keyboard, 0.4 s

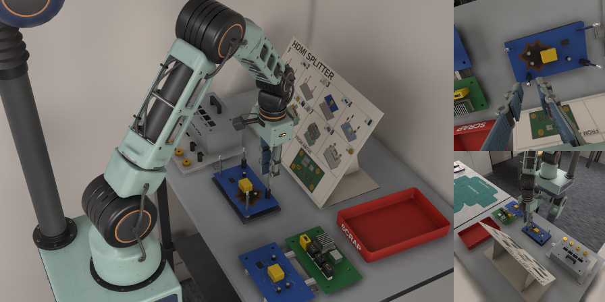R 104 1004 1118, 0 100 1, -45 -1 89, 27. Base. Camera 1970, 0 64 77, 100 0 0

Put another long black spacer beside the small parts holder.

> f48
